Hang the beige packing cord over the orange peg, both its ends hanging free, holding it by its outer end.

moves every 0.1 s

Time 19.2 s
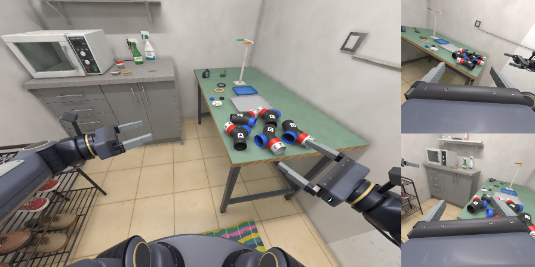C541 R568574315447507585582478553110e555546206 L460568334583506555555477419110e435539232

hold
R500499500 L500499500
R500496500e500496500 L500495500e500496500
R500491500e500491500 L500491500e500491500
R500486500e500486500 L500487500e500486500
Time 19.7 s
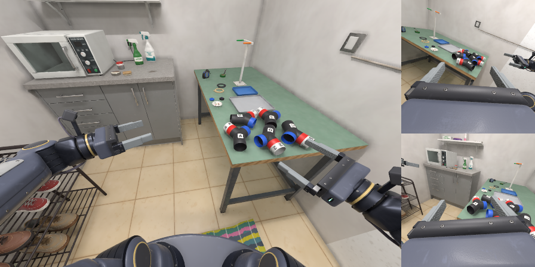C541 R568574315447507585582478553110e555546206 L460568334583506555555477419110e435539232

R500483500e500482500 L500483500e500482500
R500479500e500480500 L500479500e500480500
R500476500e499479499 L500476500e500479499
R500473500e499479499 L500474500e501479498
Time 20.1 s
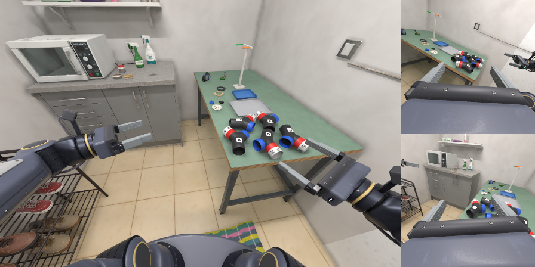C541 R568573315447507585582478553110e555546205 L460568334583506555555477419110e435539231

R500475500e499479499 L500475500e501479499
R501478500e500479500 L500478500e500479499
R501479500e500478500 L500478500e500478500
R500479500e500478500 L500479500e500478500
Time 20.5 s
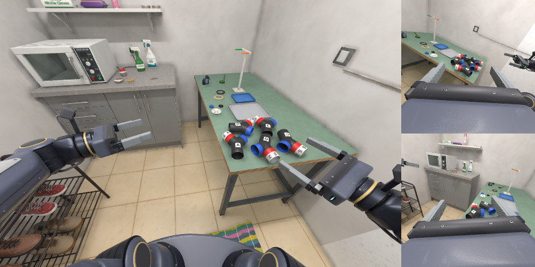C541 R569572315447507585582478553110e555546205 L460567334583506555555477419110e436539231

R500478500e500479500 L501478500e500479500
R500478500e500479500 L500479500e500479500
R500480500e500479500 L500480500e500479500
R500480500e500479500 L500480500e500479500
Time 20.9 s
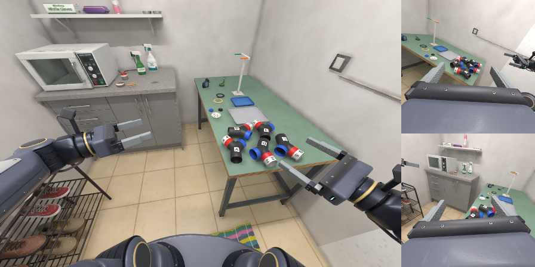C541 R568572315447507585582478553110e555546205 L460567334583506555555477419110e436539231

R500478500e500478500 L500478500e500478500
R500478500e500479500 L500478500e500479500
R500478500e500479500 L500478500e500479500
R500480500e500479500 L500479500e500479500
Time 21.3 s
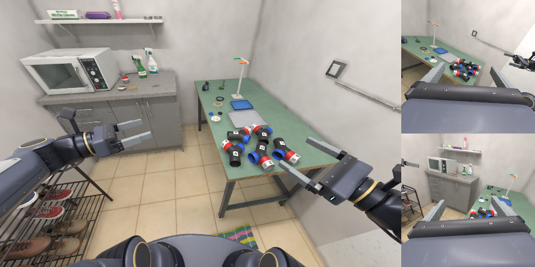C541 R568572315447507585582478553110e555546205 L460566334583506555555477419110e436539231

R500480500e500479500 L500480500e500478500
R500478500e500479500 L500479500e500479500
R500479500e500480500 L500479500e500479500
R500478499e500479500 L500478500e500479499
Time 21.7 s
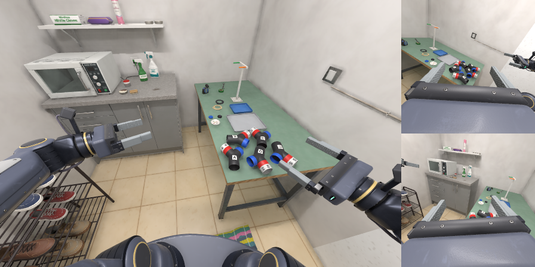C541 R568572315447507585582478553110e555546205 L460566334583506555555477419110e436539231

R500480499e501478500 L501480500e500478500
R501478500e500478500 L501478500e500478500
R501478501e501478500 L500478500e500478500
R500478500e500478500 L500478500e500478500
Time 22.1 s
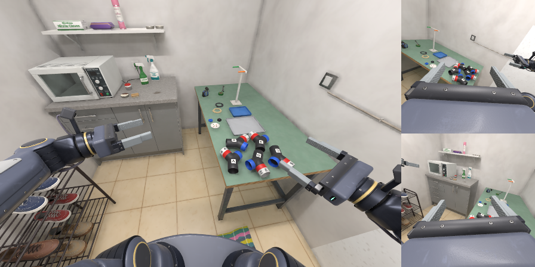C541 R569572315447507585582478553110e555545205 L460567334583506555555477419110e436538231

R500478500e500478500 L500478500e500478500
R500478500e500478500 L500478500e500479500
R500479500e500478500 L500479500e500479500
R500480500e500478500 L500479500e500479500
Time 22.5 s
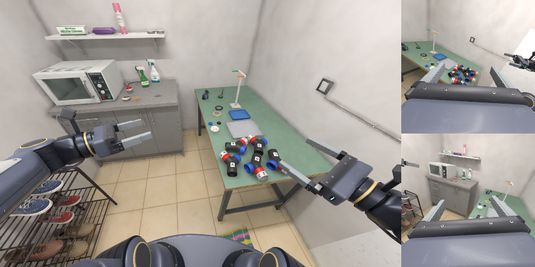C541 R568572315447507585582478553110e555546205 L460567334583506555555477419110e436539231

R500480500e500478500 L500480500e500478500
R500482500e501478501 L500482500e500478501
R500486500e502480501 L500486500e499480502
R500490500e501486501 L500490500e500487501
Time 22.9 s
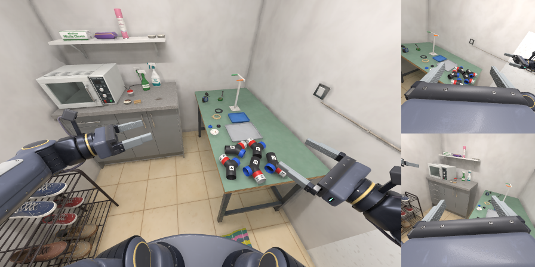C541 R568574315447507585582478553110e555546206 L460568334583506555555477419110e435539232

R500495500e500494500 Le500495500
hold
L500498500
hold
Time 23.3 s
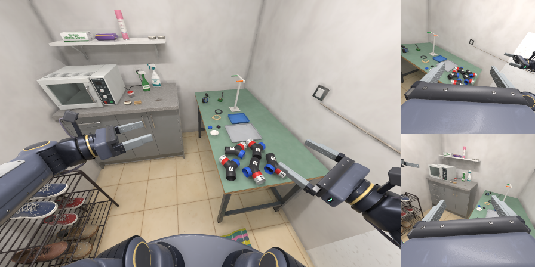C541 R568574315447507585582478553110e556546206 L460569334583506555555477420110e435539232

hold
hold
B502502500
B508507500
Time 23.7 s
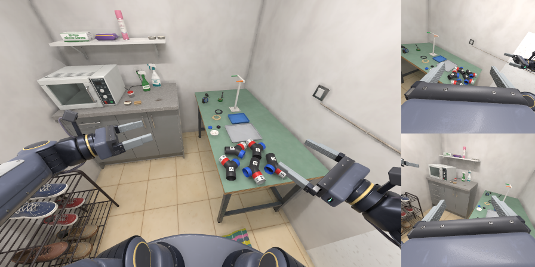C541 R568574315447507585582478553110e555546206 L460568334583506555555477419110e435539232

B516514499
L498501503 B525522498
B533529498
B538534498
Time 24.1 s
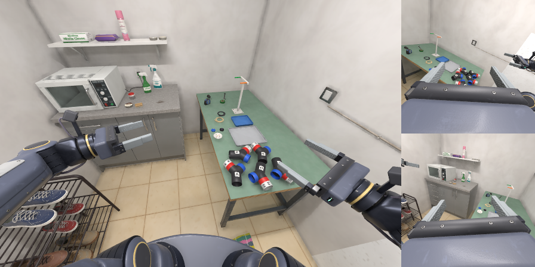C541 R568574315447507585582478553110e557546204 L460568334583506555555477420110e437539230

B543538498
B548542498
B551545497
B553547497
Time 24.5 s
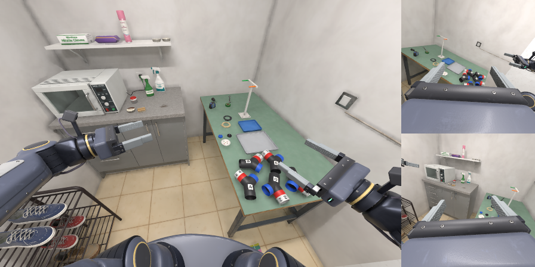C542 R568574315447507585582478553110e558546203 L460568334583506555555477420110e438539229

B552545497
B552545497
B547541498
B544539498
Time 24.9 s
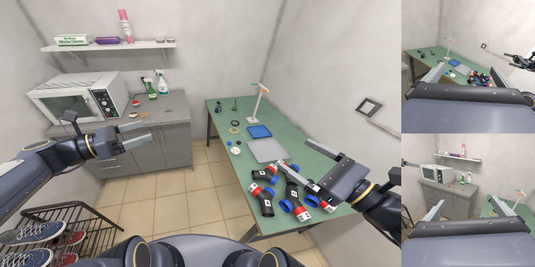C542 R568574315447507585582478553110e557546203 L460568334583506555555477419110e437539229

B538534498
B531528498
B524521499
B516514499
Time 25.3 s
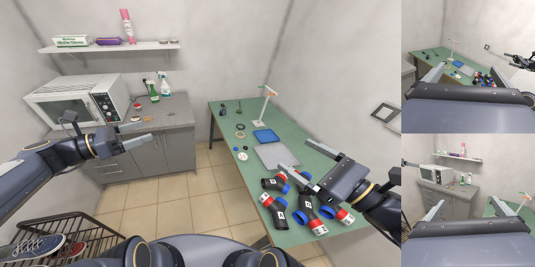C542 R569574315447507585582478553110e556546205 L460569333584506555554477419110e436539231

B507506499
B505502500
B511501500
B522502499
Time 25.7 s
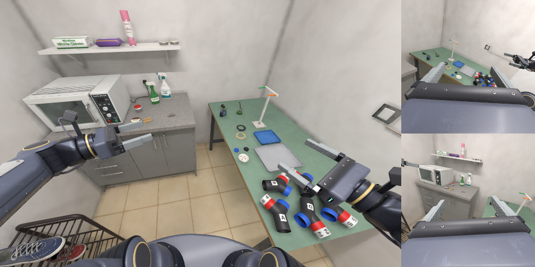C541 R568574315447506585582478553110e555546206 L460568334583506555555477419110e435539232

B532503498
B541504498
B548504498
B556505497
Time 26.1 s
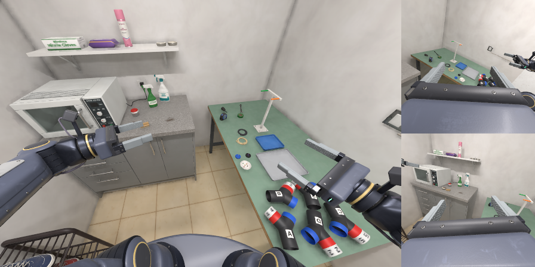C541 R568574315447507585582478553110e556546204 L460568334583506555555477419110e435539229

B562506497
B566507496
B570507496
B572507496
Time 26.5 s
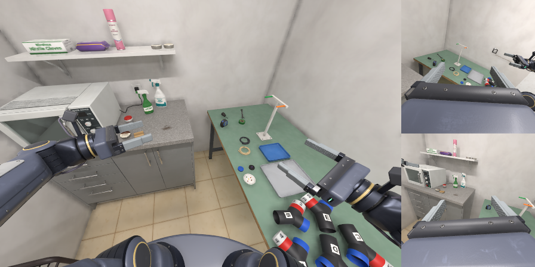C541 R568574315447507585582478553110e555546206 L460568334583506555555477419110e435539232

B571506497
B569506497
B567506497
B562506497
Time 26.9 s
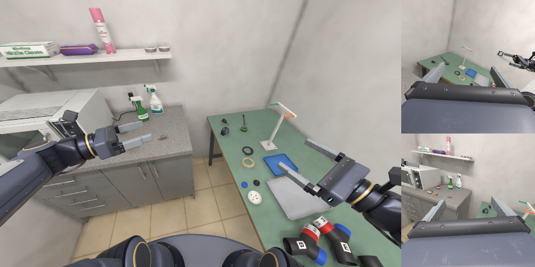C542 R568574315447507585582478553110e556546202 L460568334583506555555477419110e435539228

B557506497
B550505497
B541504498
B533503498
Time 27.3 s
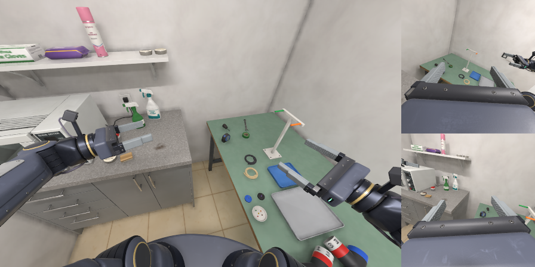C542 R568574315447507584582478553110e556546203 L460569333584506555554477419110e435539229

B523502499
B513501499
hold
hold
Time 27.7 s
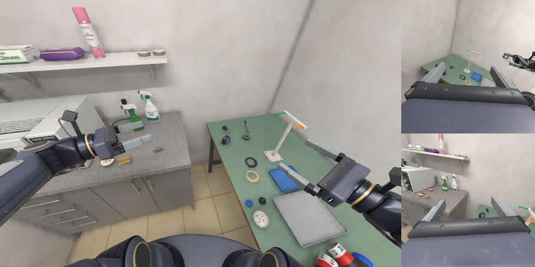C542 R568574315447507584582478553110e555546205 L460568333584506555554477419110e435539231

hold
hold
hold
hold
hold
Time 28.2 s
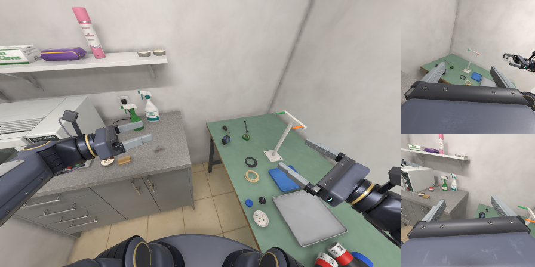C541 R568574315447507585582478553110e555546206 L460568334583506555555477419110e435539232

R501505506497500500460
R502511513492501499460
R503519522487501499460
R504524527484501498500
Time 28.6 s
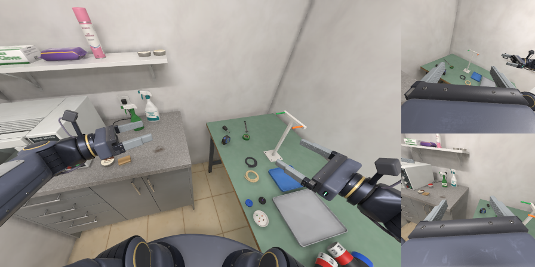C541 R569578320448516584582483555096e558543210 L460568334583506555555477419110e435539232

R505529530482502498460
R506531530482502497460
R506535529481501497460
R507536528481501497467
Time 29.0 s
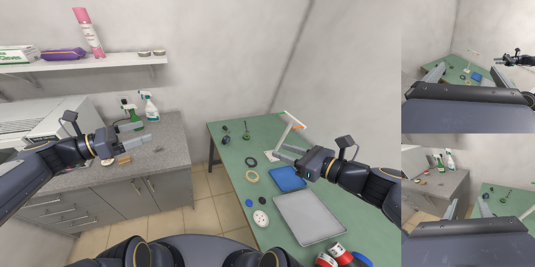C541 R571592333450540577582495556038e567538224 L460568334583506555555477420110e435539232

R508538527481501496500
R508541526481500496500
R508545526482500496500
R507547525483499495500
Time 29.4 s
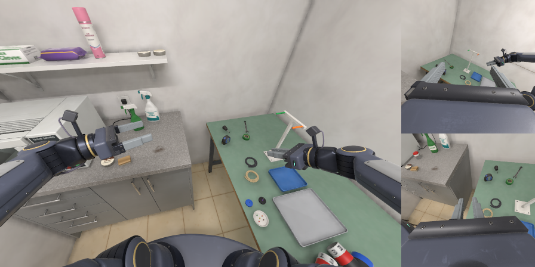C541 R574609344453562563583506556020e579537242 L460568334583506555555477420110e435539232

R506549523484498495500
R506551522486497496500
R505552520489496497500
R503553518492495497500
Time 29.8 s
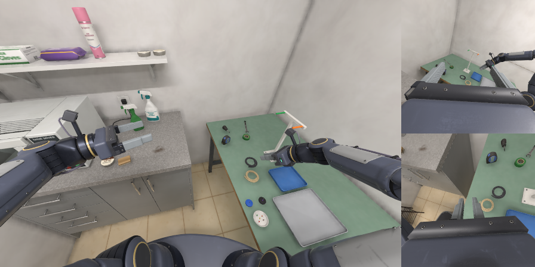C542 R577630354454576547580513558020e591542263 L460568333583506555555477420110e435539231

R501553516496494498500
R500553514499494499500
R498553513503495501500
R496552512506495502500e532538529
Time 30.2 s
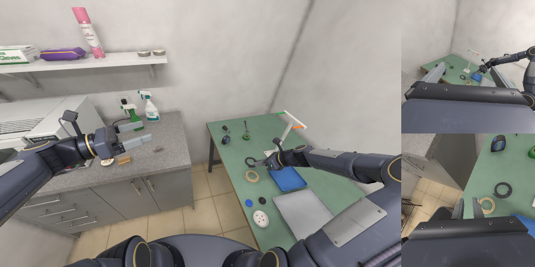C542 R576653360451577541575514564020e600553280 L460568333583506555555477420110e435539231

R496553510509496504500
R497551509511497504500
R498550507513498504500
R500547505514499504500
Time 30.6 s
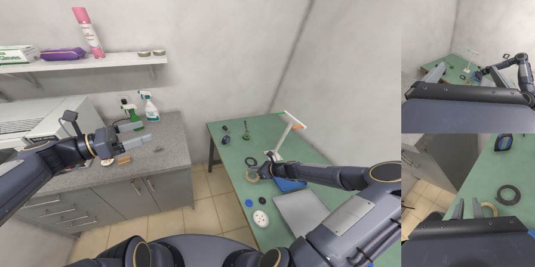C542 R575675365444568548571508570020e617575288 L460568333583506555555477419110e435539231

R502538503513500504500
R502529501510500503500
R502520501508500502500
R502512500505501501500
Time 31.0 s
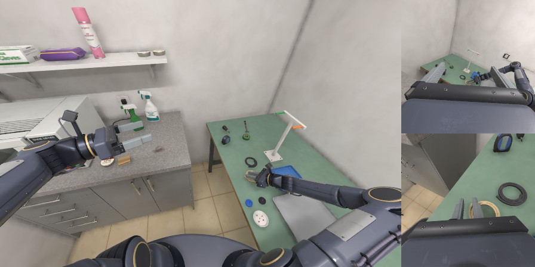C542 R576689366441557557570501571020e629597284 L460568333583506555555477419110e435539231

R501506499
R500501499501500500500
hold
hold
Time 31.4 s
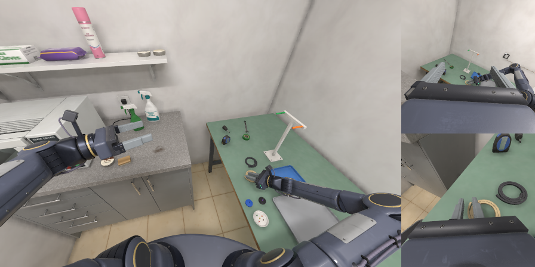C542 R576691366441556559571500571020e631601282 L460568334583506555555477419110e435539231

hold
hold
R499499499
R498498498
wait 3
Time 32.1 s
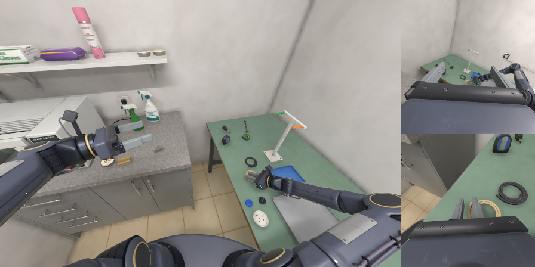C542 R576690366441556559571500571020e631600282 L460568334583506555555477419110e435539231

R497505504
R494510508500499500500
R492514509
R493515507500499500500
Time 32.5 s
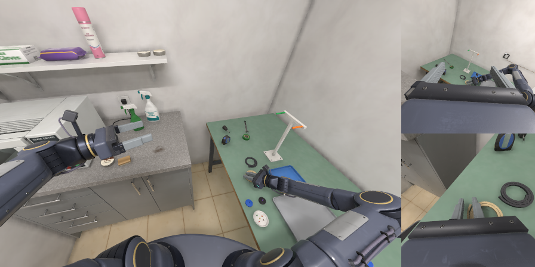C542 R573695369441556558570500572020e630604285 L460568333583506555555477420110e435539231

R496512503
R498508501
R499505500
R499503499
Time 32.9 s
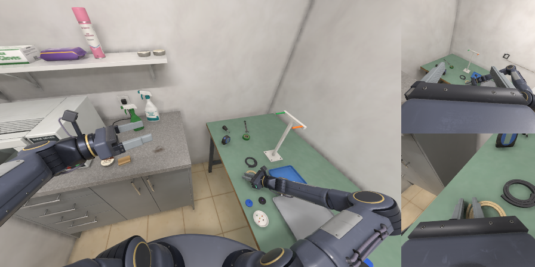C542 R573698370440556558570500572020e630608287 L460568333583506555555477419110e435539231

R497502498
R495503497
R494502496
R493501496
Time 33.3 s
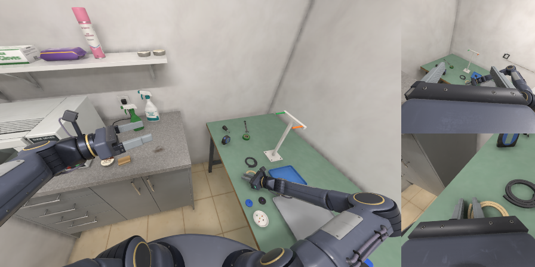C542 R572699369441556558570499572020e630609287 L460569334583506555555477419110e435539231

R493501496
R495500496
R498500495
R501500494500499500500
